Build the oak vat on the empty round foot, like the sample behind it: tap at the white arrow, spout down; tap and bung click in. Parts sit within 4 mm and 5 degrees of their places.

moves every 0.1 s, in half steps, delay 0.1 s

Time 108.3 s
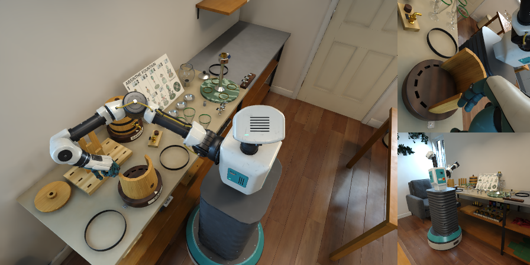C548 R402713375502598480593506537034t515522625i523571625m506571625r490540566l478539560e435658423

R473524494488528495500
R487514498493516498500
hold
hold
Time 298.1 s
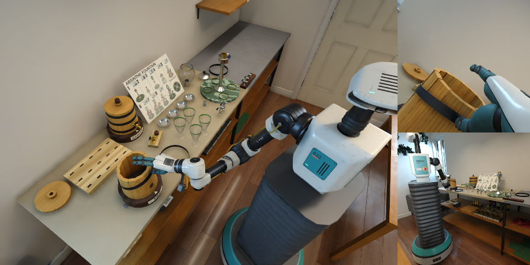C548 R449722388440578517424438520092t513540625i537642598m517652602r490543556l479542551e558726419

R503510497505500515500
R503510497504498513500
R503510497504498513500
R502510499503500516500
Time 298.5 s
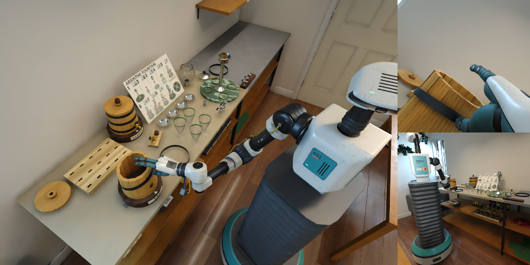C548 R450723388434573519430431518091t513540625i537642598m517652602r490543556l479542551e561727420

R501510498503500516500
R501510498504500513500
R501510498504498513500
R502510499505498515500
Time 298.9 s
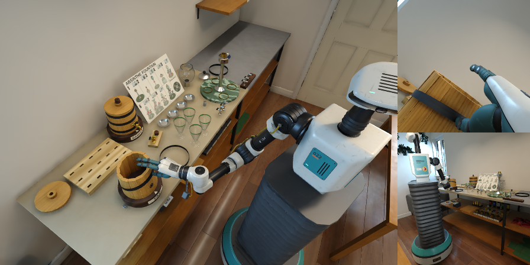C548 R450725388427565521437424517091t513541624i537642598m517652602r490543556l479542551e563728421

R502512499505498515500
R501512498505500515500
R501512498504500513500
R499510498504500513500
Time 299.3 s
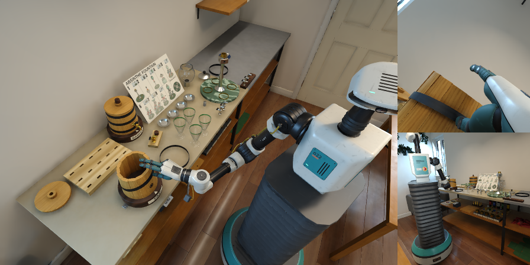C548 R451727388421556522445417514090t513542624i537642598m517652602r490543556l479542551e565728422

R499510498504498513500
R499510498505498515500
R499512498503498516500
R499512498502500514500
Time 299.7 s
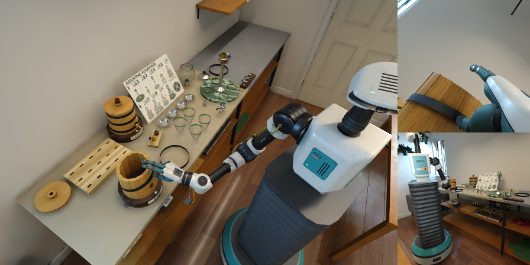C548 R451728387415546523455411511088t513543624i537642598m517652602r490543556l479542551e566728423

R499512498504500513500
R499510498504500513500
R499510498505498515500
R499510498505498515500
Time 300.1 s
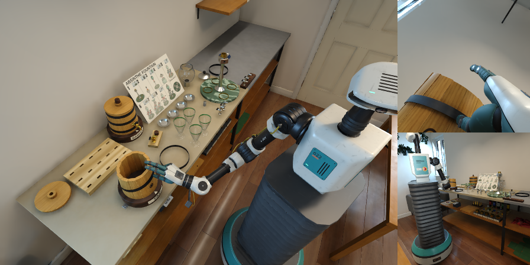C548 R452730387410537524464407509087t513545623i537642598m517652602r490543556l479542551e566728423

R499512498504498513500
R499512498504500513500
R499512498504500513500
R499514496504500513500
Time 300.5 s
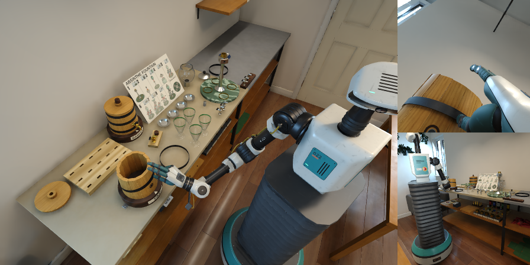C548 R452732387407527525473404507086t513545623i537642598m517652602r490543556l479542551e564728422

R499516496503498511500
R501526498502498508500
R501536498
R501542498
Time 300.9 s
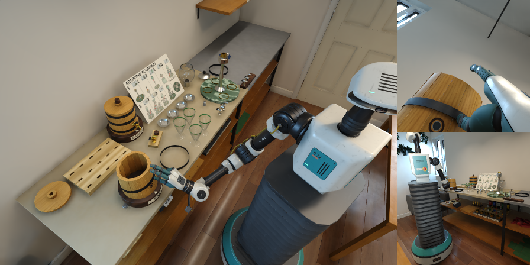C548 R452737387406522525479402505086t514546623i537642598m517652602r490543556l479542551e563728420

R501542498
R501540498
R501536498
R499524498
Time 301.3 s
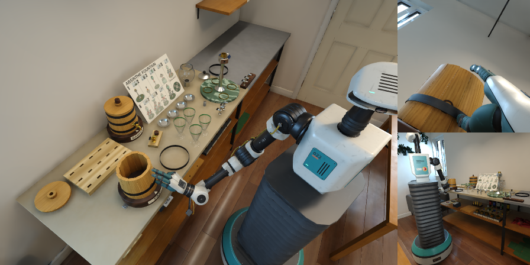C548 R453744387406521525479402505086t514546623i537642598m517652602r490543556l479542551e563728417

hold
hold
hold
R498506499
R499512498
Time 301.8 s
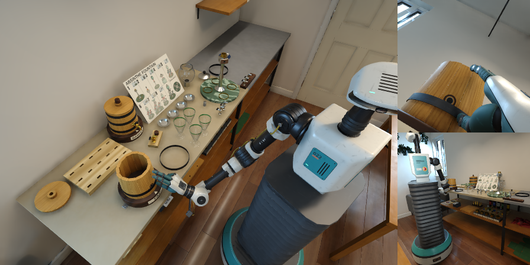C548 R453746387406522525479402505085t514547623i537642598m517652602r490543556l479542551e562728416

hold
R501504498
R503500497
R503500497
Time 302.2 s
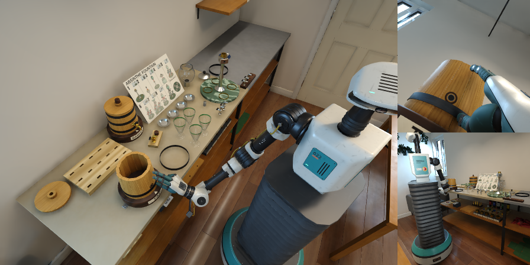C548 R453748387406522525479402505085t514547623i537642598m517652602r490543556l479542551e562728415

R505498496
R505498496
R507498496
R509498495
